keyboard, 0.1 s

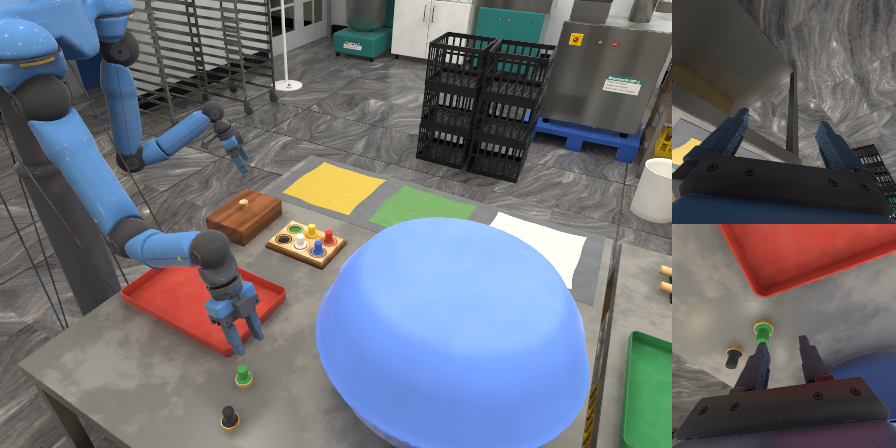R -179 761 647, 26 94 -21, 63 0 78, 42. L -339 812 1539, 37 93 6, -16 0 99, 94. Base. Camera 846, 0 58 82, 100 -1 0

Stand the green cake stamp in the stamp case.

R> a2 f1 s11
